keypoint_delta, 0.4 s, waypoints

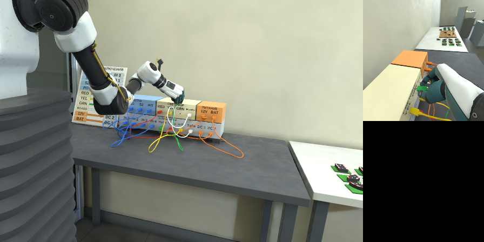R -4 188 1242, 19 76 62, 96 0 -29, 3, tips 13 34 125, 17 59 126, 7 45 63, -10 43 56, -22 42 51. Base. Camera 395, 1 23 97, 100 -6 0

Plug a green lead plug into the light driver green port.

R495547482516489508507489509t504519493i502482493m500500501r500499500l500500500 B500500500
